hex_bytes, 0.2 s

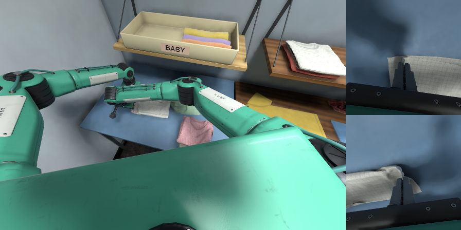R -271 635 420, 9 95 29, -98 4 19, 2. L -256 636 524, 2 100 0, 98 -2 -18, 2. Base. Camera 686, 0 87 50, 100 0 0

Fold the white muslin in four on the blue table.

82986D876800800800F9180979A871800800800F94800800800
